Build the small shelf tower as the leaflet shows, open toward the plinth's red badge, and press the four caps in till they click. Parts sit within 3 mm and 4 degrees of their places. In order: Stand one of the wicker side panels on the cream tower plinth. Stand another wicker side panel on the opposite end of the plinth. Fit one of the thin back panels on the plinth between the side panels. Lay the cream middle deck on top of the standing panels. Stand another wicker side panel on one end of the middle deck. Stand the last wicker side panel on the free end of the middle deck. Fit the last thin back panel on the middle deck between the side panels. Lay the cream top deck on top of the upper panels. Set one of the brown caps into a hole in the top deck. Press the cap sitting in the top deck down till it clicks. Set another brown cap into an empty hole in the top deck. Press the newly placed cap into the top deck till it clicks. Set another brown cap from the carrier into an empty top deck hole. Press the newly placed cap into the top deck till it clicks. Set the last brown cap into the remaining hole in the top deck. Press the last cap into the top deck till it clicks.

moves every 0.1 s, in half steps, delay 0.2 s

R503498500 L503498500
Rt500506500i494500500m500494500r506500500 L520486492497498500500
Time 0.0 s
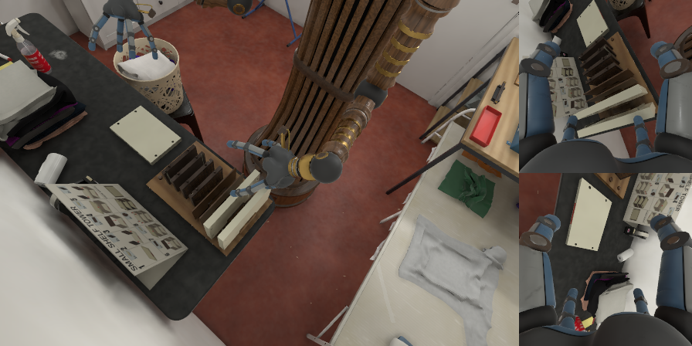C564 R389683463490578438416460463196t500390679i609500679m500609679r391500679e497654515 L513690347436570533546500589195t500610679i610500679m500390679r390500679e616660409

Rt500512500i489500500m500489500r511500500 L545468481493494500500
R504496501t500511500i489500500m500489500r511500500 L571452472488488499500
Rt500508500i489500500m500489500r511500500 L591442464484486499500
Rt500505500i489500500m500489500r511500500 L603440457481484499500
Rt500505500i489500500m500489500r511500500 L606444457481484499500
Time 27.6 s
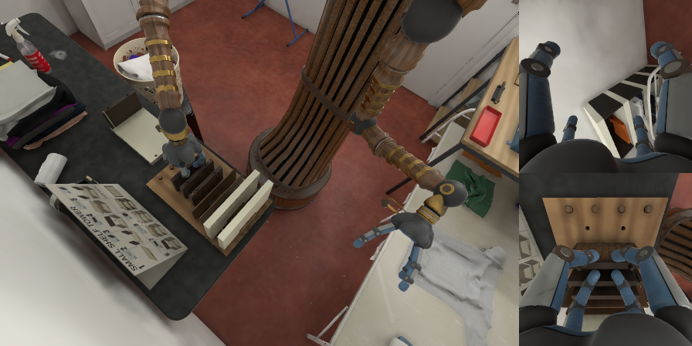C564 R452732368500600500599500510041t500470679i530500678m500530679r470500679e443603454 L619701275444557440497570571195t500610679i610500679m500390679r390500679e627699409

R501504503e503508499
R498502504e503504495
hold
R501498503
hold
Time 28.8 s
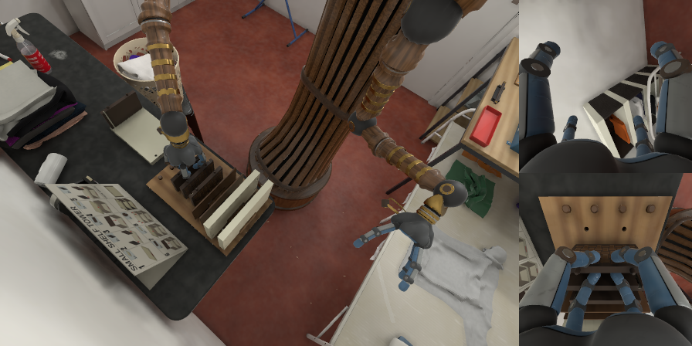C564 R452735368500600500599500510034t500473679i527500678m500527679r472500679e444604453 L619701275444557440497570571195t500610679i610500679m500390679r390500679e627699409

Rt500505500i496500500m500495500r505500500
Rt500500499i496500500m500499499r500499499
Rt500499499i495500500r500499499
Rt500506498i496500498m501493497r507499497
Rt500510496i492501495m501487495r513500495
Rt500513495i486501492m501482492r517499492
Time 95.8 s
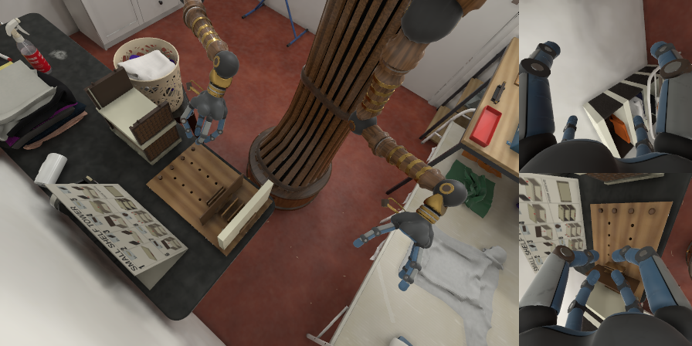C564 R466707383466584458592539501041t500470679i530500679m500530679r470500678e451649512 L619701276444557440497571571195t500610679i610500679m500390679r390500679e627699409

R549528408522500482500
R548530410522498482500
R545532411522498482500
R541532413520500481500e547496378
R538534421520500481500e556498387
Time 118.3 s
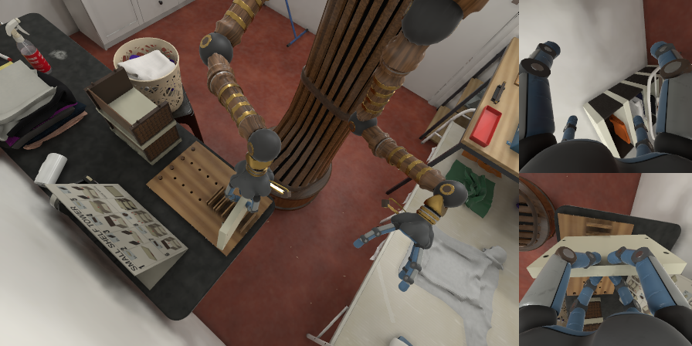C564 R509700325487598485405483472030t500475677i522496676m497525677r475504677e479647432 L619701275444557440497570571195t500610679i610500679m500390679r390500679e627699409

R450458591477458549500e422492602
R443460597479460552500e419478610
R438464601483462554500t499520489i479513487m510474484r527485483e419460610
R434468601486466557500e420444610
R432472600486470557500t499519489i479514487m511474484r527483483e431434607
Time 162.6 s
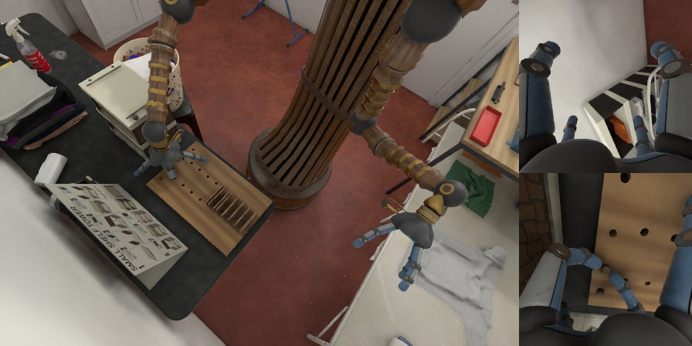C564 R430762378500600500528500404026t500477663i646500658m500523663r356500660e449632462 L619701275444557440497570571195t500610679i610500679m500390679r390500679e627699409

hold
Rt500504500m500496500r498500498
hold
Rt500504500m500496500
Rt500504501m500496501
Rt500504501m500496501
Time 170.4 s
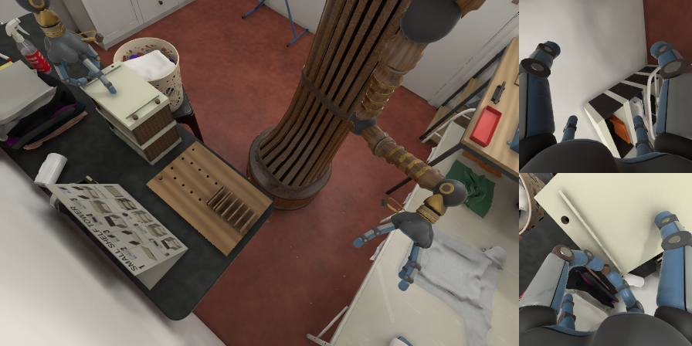C564 R361692432509599492452498413017t500482663i615500677m501518663r373500672e432597503 L619701276444557440497571571195t500610679i610500679m500390679r390500679e627699409

R504496500t500499500i517500491r486500490
R504488500503500504500i517500490m499501500r487500490
R504478500505500507500i516500489r490500492
R504478500508500511500i514500490r495500496
R507484499509500513500i510500492r495500496
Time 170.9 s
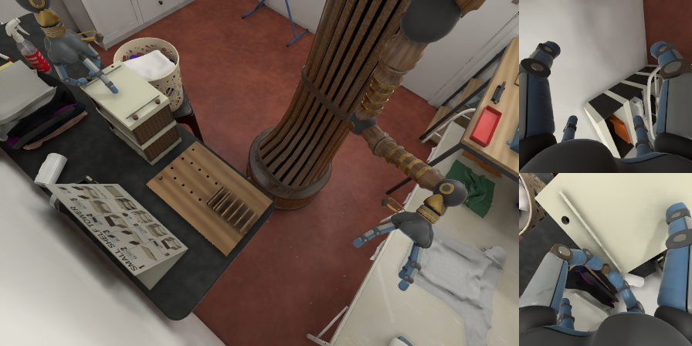C564 R361691432509599493452498413021t500480663i631500669m500520663r362500664e432596504 L619701276444557440497571571195t500610679i610500679m500390679r390500679e627699409

R507490499508500511500r496500496
Ri502500498
Ri504500496r496500497
Ri504500496
R503498499
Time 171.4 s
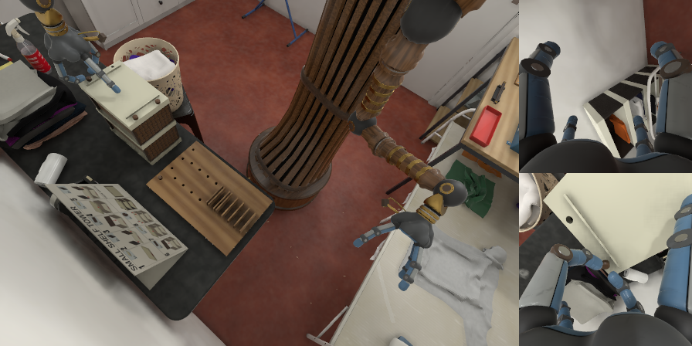C564 R361688432500600500452500412022t500480663i643500660m500521663r358500661e432591505 L619701276444557440497571571195t500610679i610500679m500390679r390500679e627699409

Ri504500496r499500499
hold
hold
Rt500505500i503500497m500495500
hold
Rt500505500m500495500
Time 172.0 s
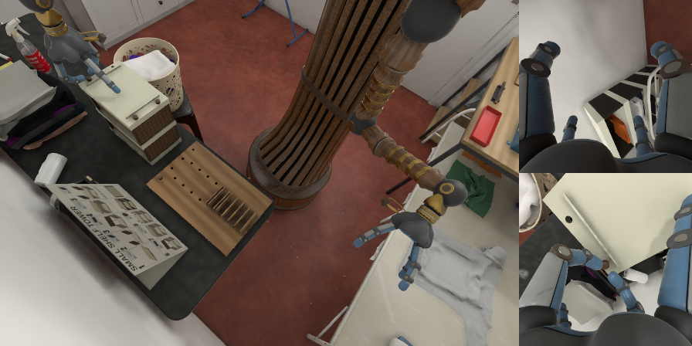C564 R361688432500600500452500412021t500480663i643500660m500520663r354500658e432591505 L619701276444557440497571571195t500610679i610500679m500390679r390500679e627699409

hold
Rt500504497i503500498m500494496r502500502
Rt500502500i504500496m500498500r499500500
Rt500503498i502500498m500495497r501500501
Rt500507496i496500503m500490493r504500503
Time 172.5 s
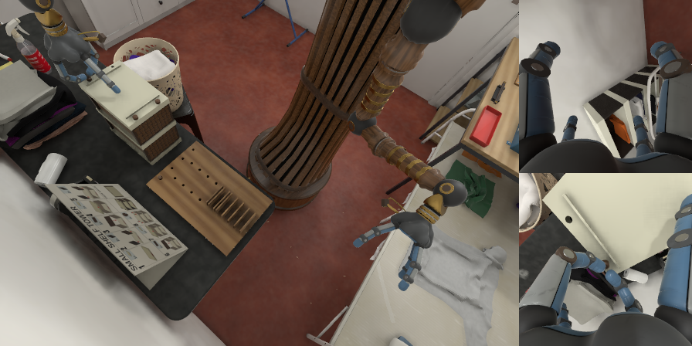C564 R361688432500600500452500412007t500487661i643500660m500513661r355500658e432591505 L619701276444557440497571571195t500610679i610500679m500390679r390500679e627699409

Rt500501500i501500499m500499500r500500499
Rt500502499i497500503m500496498r500500499
R502500501t500497503i503500497m500504504r497500497
R502506501i502500498r497500498
R502510501m500504503
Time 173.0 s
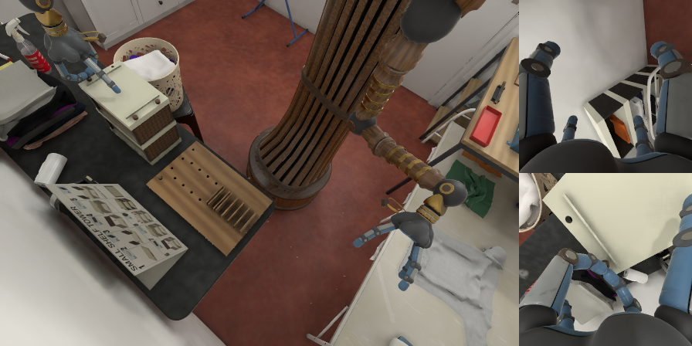C564 R361688432500600500452500412000t500490660i644500660m500508659r361500664e432591505 L619701276444557440497571571195t500610679i610500679m500390679r390500679e627699409

R502508501i503500497r495500496
R502506501i503500497r495500495
R504508502t500499501r496500496
R502512501i503500497r497500497
R502514501t500498502i503500497m500502502r497500497
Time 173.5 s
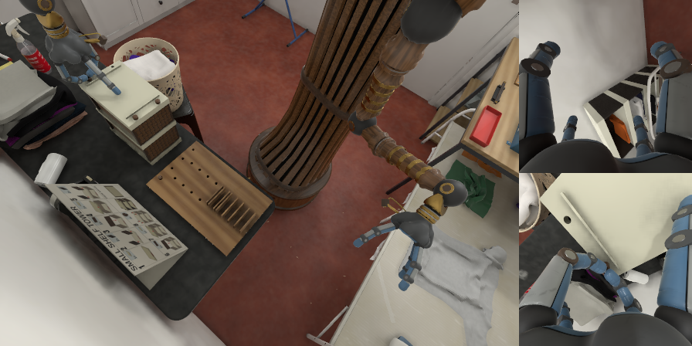C564 R361690432500600499452500412003t500489662i641500662m500511662r357500661e432592504 L619701276444557440497571571195t500610679i610500679m500390679r390500679e627699409

Ri503500497r497500497
Rt500498503i506500494m500503503
Rt500499501i507500494m500501501r496500496
Rt500501500i504500496m500497499r497500498
Rt500503499i498500501m500495497r502500502
Rt500503499i493500505m500494497r506500504
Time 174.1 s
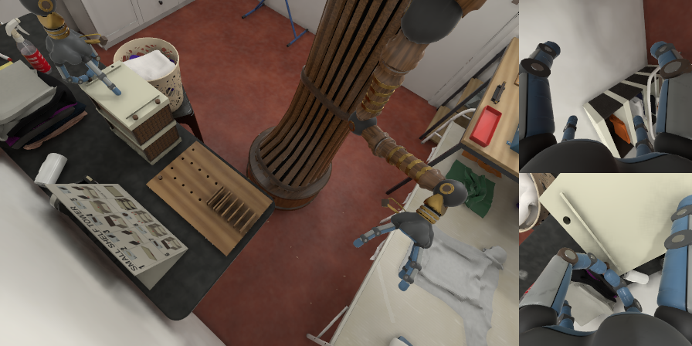C564 R361690432500600499452500412002t500489660i641500662m500511660r360500663e432593504 L619701276444557440497571571195t500610679i610500679m500390679r390500679e627699409

Ri494500505r509500507
Ri497500502r508500506
Rt500501501i499500500m500498500r508500505
R502508501t500500501i499500501m500499500r504500503
R502510501i495500503m500500501r503500502e502502492
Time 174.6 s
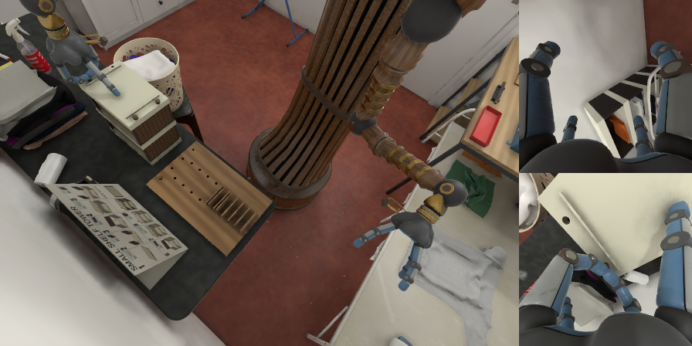C564 R361691432500600500452500412000t500491659i631500670m500507658r366500668e432593504 L619701276444557440497571571195t500610679i610500679m500390679r390500679e627699409

Rt500499502r503500502
Ri498500501m500501501r499500499
Ri498500501r499500499
Rr499500499
Rt500500502i497500502m500500501r502500501
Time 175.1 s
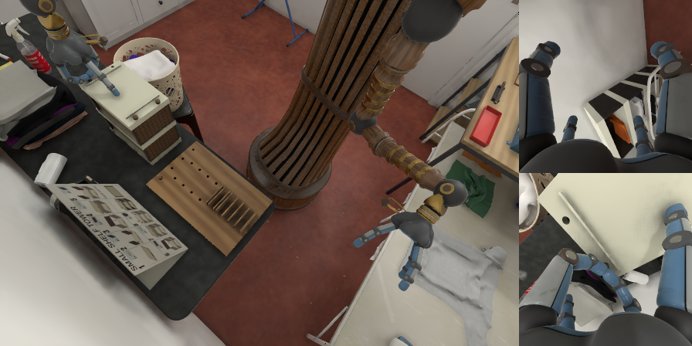C564 R361691432500600499452499412000t500491659i628500671m500507658r372500671e432593504 L619701276444557440497571571195t500610679i610500679m500390679r390500679e627699409

Ri496500502m500499501r504500502
Rt500500501m500499500r505500503
Ri496500502r505500503
Ri494500503m500499501r505500503
R504500502t500499502i496500502m500501501r501500500
R504478502t500494503i506500496m500507503r490500493
R513460491t500488504i513500492m500513504r480500487
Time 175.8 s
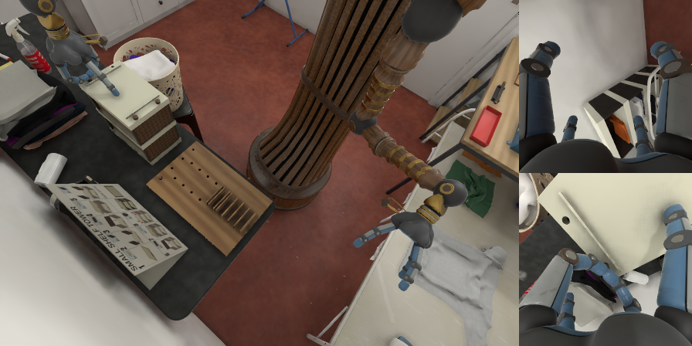C564 R361691432500600499452499412000t500491659i626500672m500507658r378500675e432593504 L619701276444557440497571571195t500610679i610500679m500390679r390500679e627699409

R531450473499498502500t500488502i516500489m500514503r480500486
R554460448t500492501i514500489r485500489e501470485 Le500502500
R571474425500498500500i506500495e499478466
R583488409500496500500i509500492e499488455 Le497500496
R585496406500496500500i505500496r496500496e500492445
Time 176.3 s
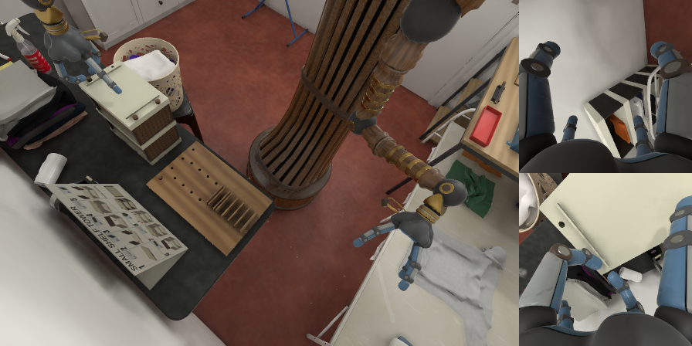C564 R367682425500600499452499412024t500478663i639500664m500521662r359500662e432586505 L619701276444557440497571571195t500610679i610500679m500390679r390500679e627699409

R583500409i503500497e503496444
R585500410501498498500e505502443
R587502411501496498500r496500496e507504435
R585506410e510506429
R585510410500496500500e512514428
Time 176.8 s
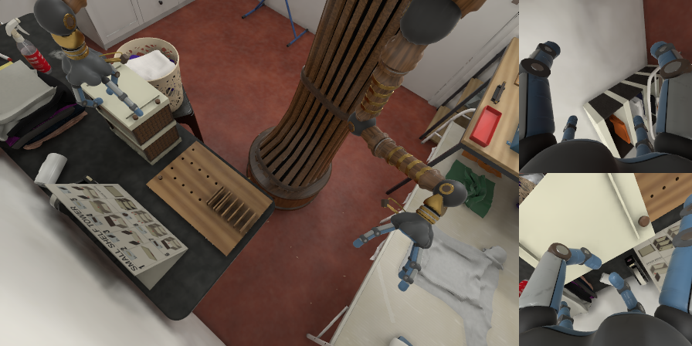C564 R390681400500600500455500411027t500477663i645500658m500523663r357500660e432583492 L619701275444557440497571571195t500610679i610500679m500390679r390500679e627699409

R583510411e515514423
R583516411498496499500e518516420
R582522413498496499500e522522422
R569546431e523536424
R543582456500498500500e522554444
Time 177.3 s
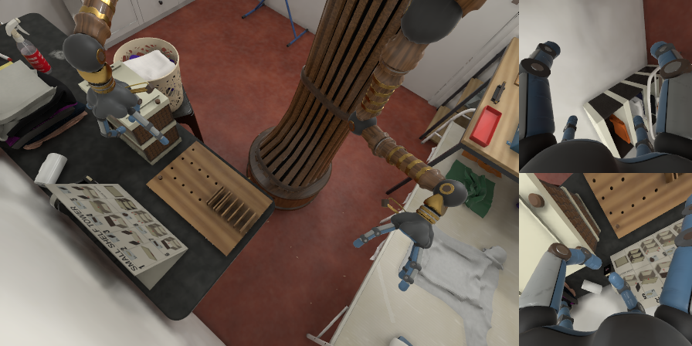C564 R412684374500600500457500410027t500477663i646500658m500523663r357500660e436585472 L619701275444557440497571571195t500610679i610500679m500390679r390500679e627699409

R519612483e519572460
R506626496497498501500e518580471
R498630504e521586479
R497630505e526588477
R499630506e533588474
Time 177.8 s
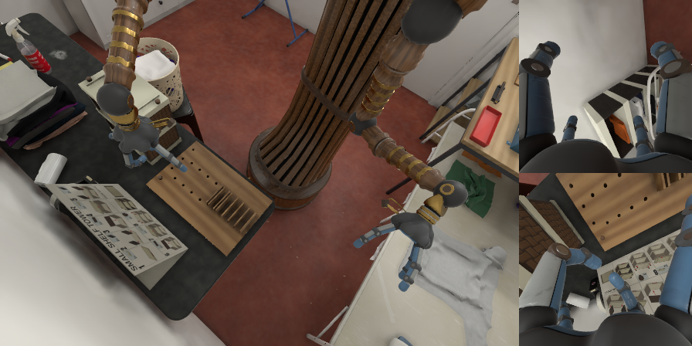C564 R423709362500600501459501409027t500477663i646500658m500523663r357500660e441600458 L619701275444557440497570571195t500610679i610500679m500390679r390500679e627699409

R497626505e539586470
R494612508e541578471
R488592512e539566479
R486566515e530550483
R489542513
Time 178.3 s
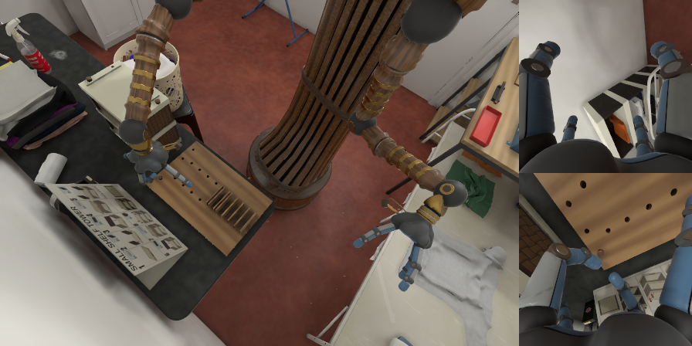C564 R422743363501600501459501409027t500477663i646500658m500523663r357500660e451623450 L619701275444557440497570571195t500610679i610500679m500390679r390500679e627699409

R491522509
R497512505
hold
hold
hold
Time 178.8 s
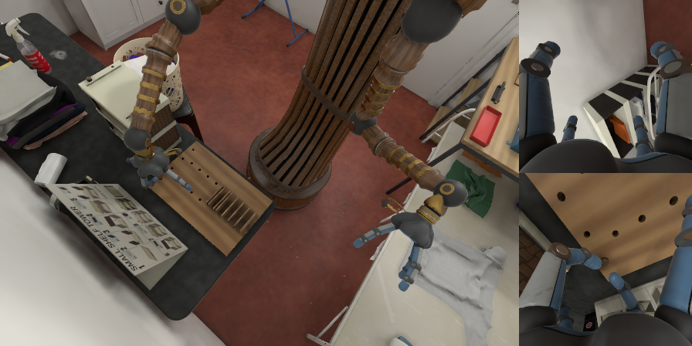C564 R420755365500600500459500409027t500477663i646500658m500523663r357500660e455631448 L619701275444557440497570571195t500610679i610500679m500390679r390500679e627699409

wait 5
R500498504
hold
R500500504
hold
R501498503
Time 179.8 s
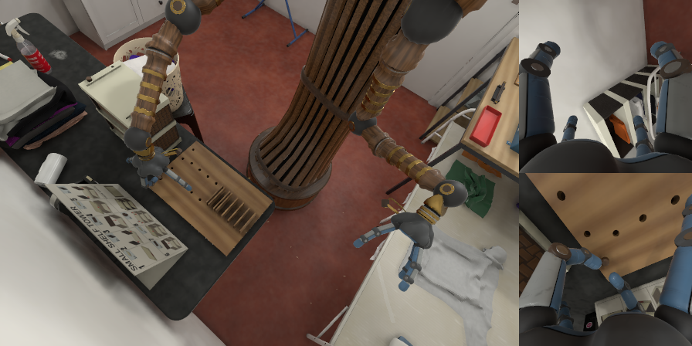C564 R420755365500600500459500409027t500477663i646500658m500523663r357500660e455631448 L619701275444557440497570571195t500610679i610500679m500390679r390500679e627699409

R501498503
R500512504
R500526504
R503528504
R501522503
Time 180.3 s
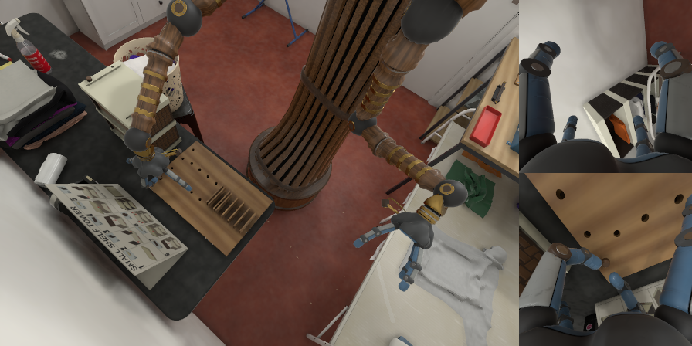C564 R419757365500600500460500409027t500477663i646500658m500523663r357500660e456632448 L619701275444557440497570571195t500610679i610500679m500390679r390500679e627699409

R501514503
R502508505
hold
hold
Rt500504501m500496501r497500497
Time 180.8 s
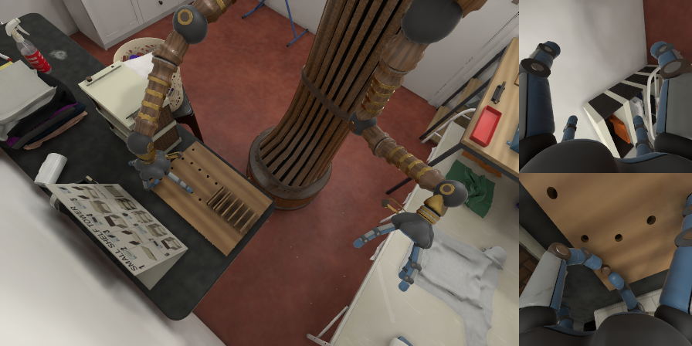C564 R420762365500600500459500409026t500477662i646500658m500523662r357500660e460636445 L619701275444557440497570571195t500610679i610500679m500390679r390500679e627699409

hold
Rt500504500m500496500
Rt500505500m500495500
Rt500505500m500495500
R501500503t500499500m501500500
Rt500500499i498500501m500498498r497500497
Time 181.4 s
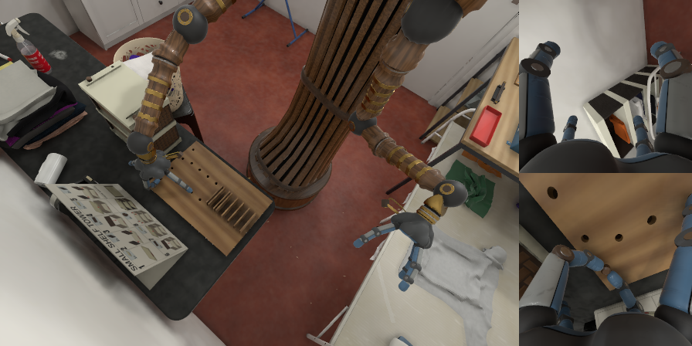C564 R419762365500600500459500409016t500483662i646500658m500518662r358500661e460636445 L619701275444557440497570571195t500610679i610500679m500390679r390500679e627699409

Rt500503497i492500506m500495496r501500501
Rt500503498i492500506r506500504
Ri492500506r508500506
R501494503i492500506r508500506
R501486503i492500506r508500505
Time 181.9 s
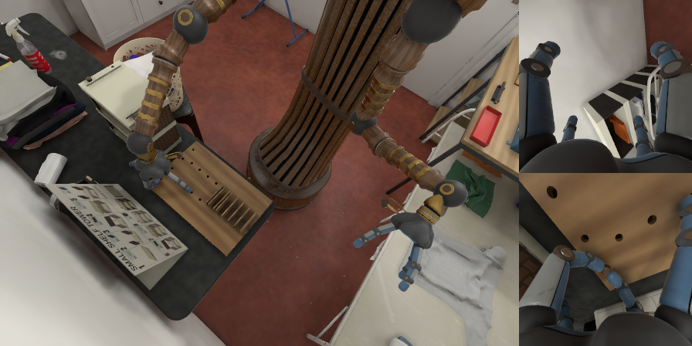C564 R419762365500600500459500409014t500484662i640500662m500517662r361500664e461637445 L619701275444557440497570571195t500610679i610500679m500390679r390500679e627699409

R501476503i492500505r508500505
R503470504i492500505r506500504
R507460499i492500505r507500504e480472506
R512444494i493500504r505500503e475460506
R514424493i492500504r503500501e470450512
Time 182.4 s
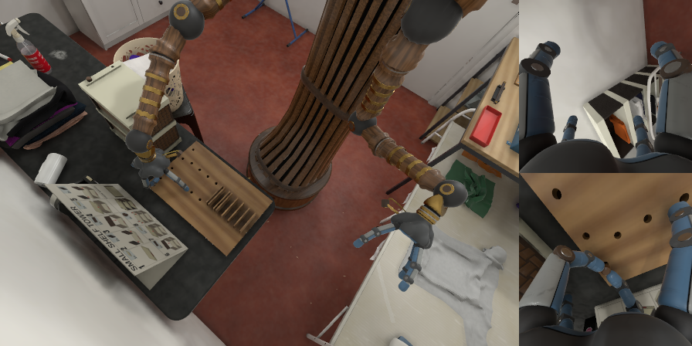C564 R419759365500600500459500409014t500484662i631500669m500517662r372500671e457634447 L619701275444557440497570571195t500610679i610500679m500390679r390500679e627699409

R511404496i493500504r502500501e465440521
R505386498e463432522
R502376501i495500503r504500502e465426521
R502370501e471424519
R502368501e477424520
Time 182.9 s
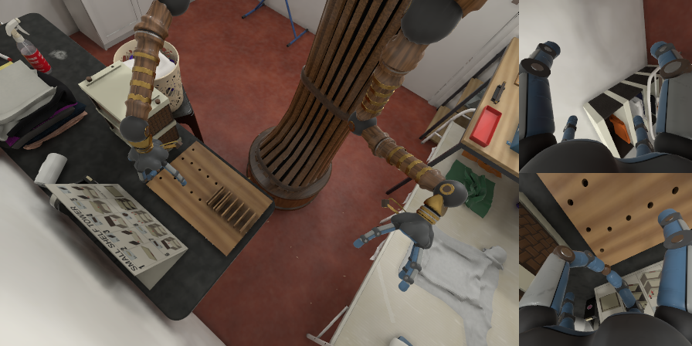C564 R422736363499600500459499409014t500484662i619500675m500517662r379500675e447617454 L619701275444557440497570571195t500610679i610500679m500390679r390500679e627699409

R501368503e481426516
R501368503e486428515
R493378514e487434523
R480392537500502496500e482444542
R467416564498504495500e479454563
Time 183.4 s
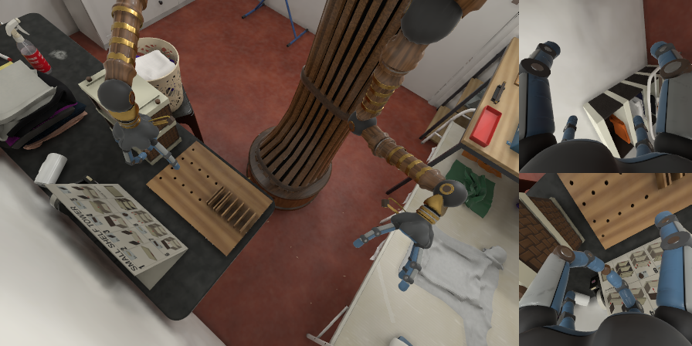C564 R422700364499600499459499409014t500484662i616500677m500517662r382500676e439595461 L619701275444557440497570571195t500610679i610500679m500390679r390500679e627699409

R455440589498504495500e477466584
R446456603498502495500e479478594
R443466606498502495500e484488594
R445474606498502495500e489490592
R445480606498502495500e493492588
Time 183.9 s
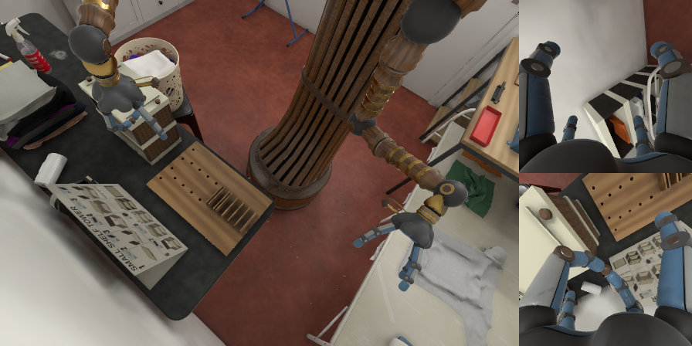C564 R413680382501600498457498410014t500484662i616500677m500517662r382500676e433581482 L619701275444557440497571571195t500610679i610500679m500390679r390500679e627699409

R445484606499504497500e498494583
R445490606499504497500e501500580
R446494607500502496500e505504578
R446498607500502496500e507506572
R446506607499502497500e509510569
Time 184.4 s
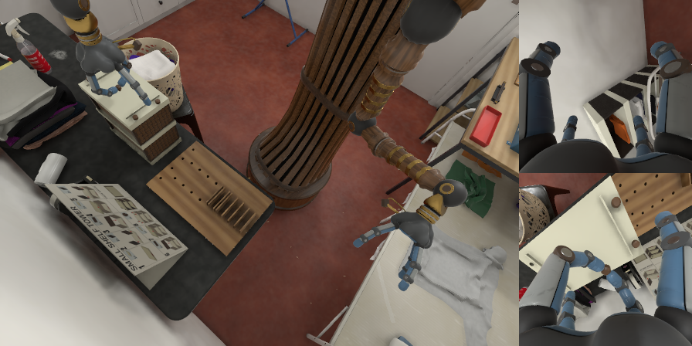C564 R397675411504600495455498411014t500484662i616500677m500517662r382500676e432579509 L619701276444557440497570571195t500610679i610500679m500390679r390500679e627699409

R445512606499504497500e510516562
R448518599499504497500e510524554
R455524589499502497500e509526542
R465528572499502497500e508524530
R479530548e504522515
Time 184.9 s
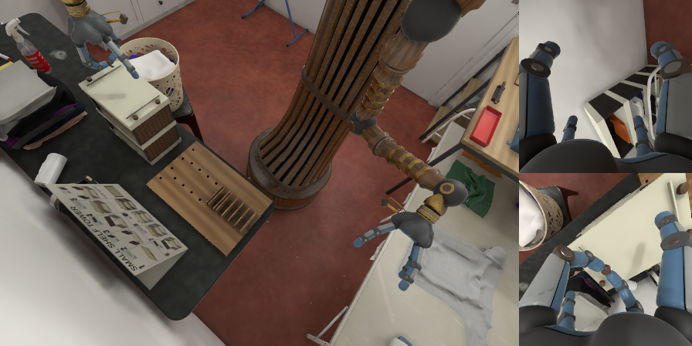C564 R382677440508599493453498412014t500484662i616500677m500517662r382500676e435582528 L619701276444557440497571571195t500610679i610500679m500390679r390500679e627699409

R490528526500502500500e500520504
R496522509e498516495
R502516501
R504508500
R504502500
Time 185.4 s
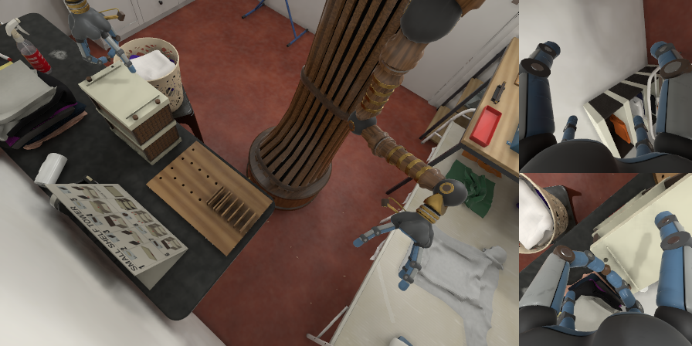C564 R376685452510599492452498413014t500484662i616500677m500517662r382500676e436587533 L619701276444557440497571571195t500610679i610500679m500390679r390500679e627699409

hold
hold
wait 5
R504496497
hold
hold
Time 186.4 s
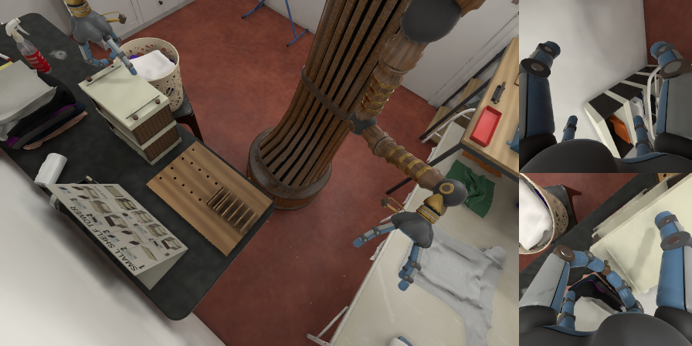C564 R376687452509599492452498413014t500484662i616500677m500517662r382500676e436588533 L619701276444557440497571571195t500610679i610500679m500390679r390500679e627699409

hold
R503506499
R503512499
R503514499
R503510499
R504510497
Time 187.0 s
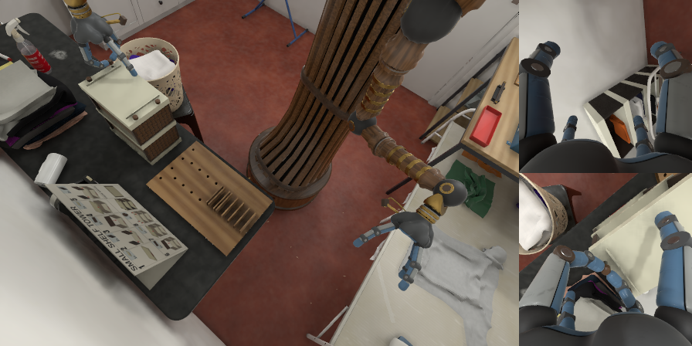C564 R376688451509599492452498413014t500484662i616500677m500517662r382500676e436589533 L619701276444557440497571571195t500610679i610500679m500390679r390500679e627699409

R503508499
R504506500
R504504500
hold
hold
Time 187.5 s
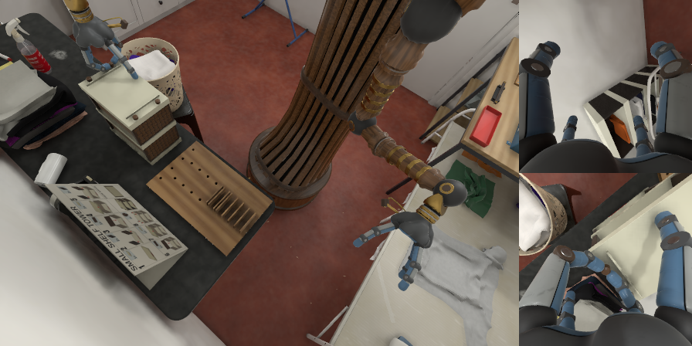C564 R376691451509599492452498413014t500484662i616500677m500517662r382500676e436591532 L619701276444557440497571571195t500610679i610500679m500390679r390500679e627699409

hold
Rt500502499m500498499
Rt500501500m500499500
Rt500499500m500501500
Rt500498500m500502500
Rt500498499m500502499
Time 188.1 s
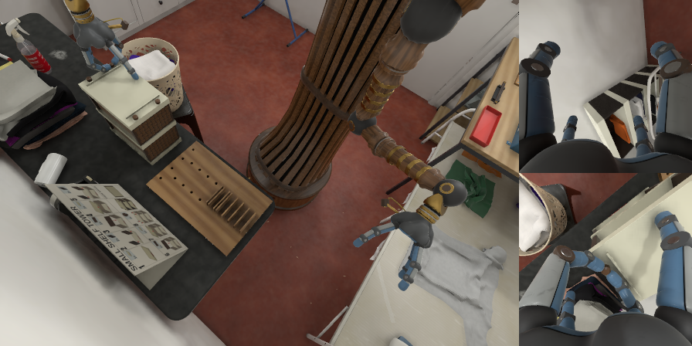C564 R376692451509599492452498413014t500483662i616500677m500517662r382500676e436592532 L619701276444557440497571571195t500610679i610500679m500390679r390500679e627699409

R502498501
R503492499501500503500t500499500i507500497m500501500r493500497
R504482500503500504500t500499501i517500491m500501501r484500491
R505478498507500508500t500499501i520500488r480500487e497470492
R505480498509500513500t500499501i520500486m500501501r485500489
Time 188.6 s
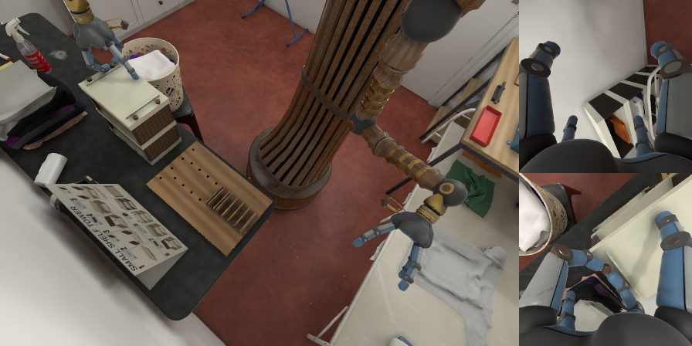C564 R376692451509599493452498413019t500481662i617500677m500519662r380500676e436591532 L619701276444557440497571571195t500610679i610500679m500390679r390500679e627699409

R506486496508500511500i514500490r488500490
R505492498505500507500i509500493r492500493
Rt500499500i505500496
R502498501502500501500
Rr498500499
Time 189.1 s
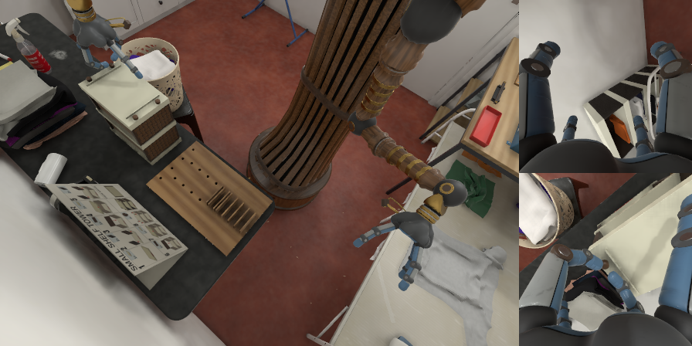C564 R377688451500600499452499412021t500480663i643500660m500520663r357500660e436585531 L619701276444557440497571571195t500610679i610500679m500390679r390500679e627699409

hold
hold
R504496502
hold
hold
hold
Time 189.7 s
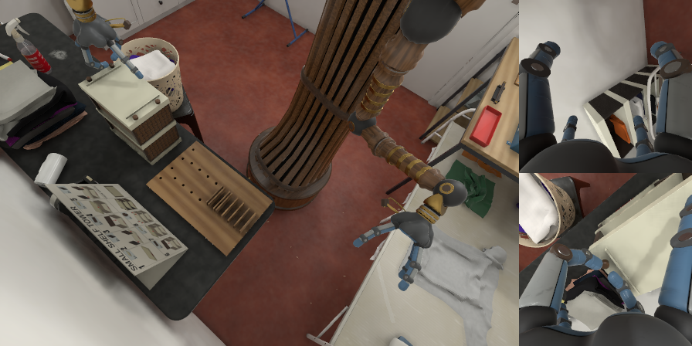C564 R377688451500600500452500412022t500479663i646500658m500520663r354500657e436584531 L619701276444557440497571571195t500610679i610500679m500390679r390500679e627699409

Rt500505500m500495500
hold
Rt500505500m500495500
Rt500505500m500495500
Rt500503498i499500501m500495497r502500502
Rt500502500i500500499m500498500r500501500
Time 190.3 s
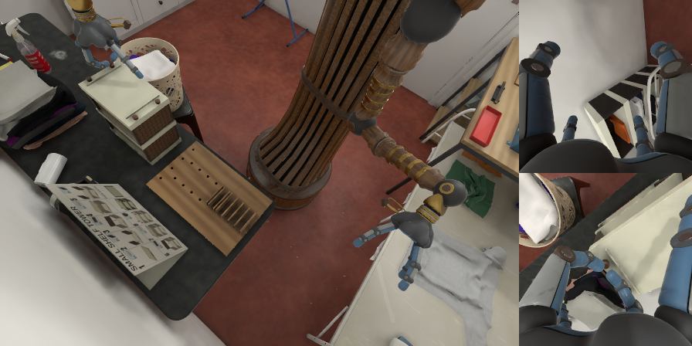C564 R377688451500600500452500412011t500485663i646500658m500515663r354500657e436584531 L619701276444557440497571571195t500610679i610500679m500390679r390500679e627699409

Rt500503498i499500501m500495497r501500501
Rt500507496i496500503m500490493r504500504
R502502501t500501500i502500498m500499499r499500499
R504508502t500498502i503500497m500504503r498500498
R504510502t500497503
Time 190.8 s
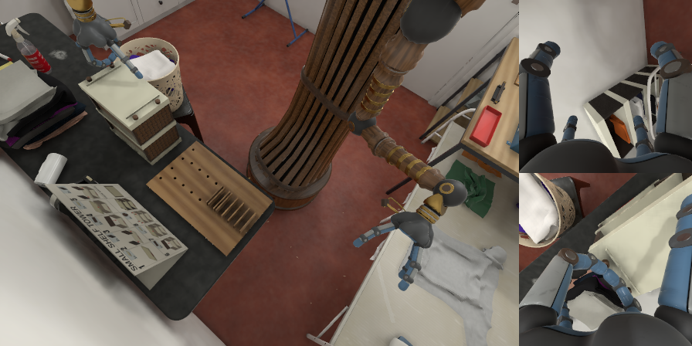C564 R377688451500600500452500412000t500491660i642500661m500507659r357500660e436584531 L619701276444557440497571571195t500610679i610500679m500390679r390500679e627699409

R504506502
R502504501m500501501
R502508501
R502510501t500498502m500501502
R502512501
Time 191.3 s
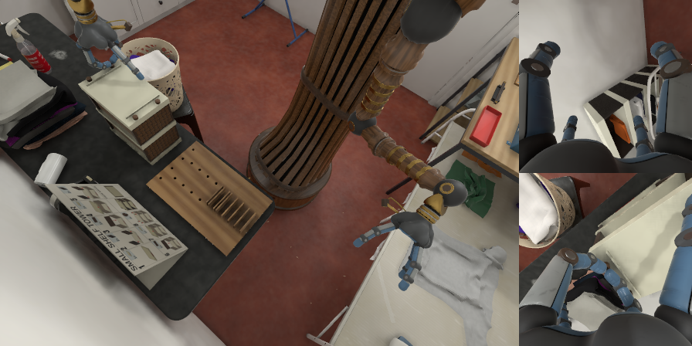C564 R377690451500600500452500413003t500489662i646500658m500511662r354500658e436586531 L619701276444557440497571571195t500610679i610500679m500390679r390500679e627699409

R502514501m500502503
R502516501t500498503
hold
Rt500497504m500504504
hold
Rt500496505m500505505
hold
Rt500495506m500506506
hold
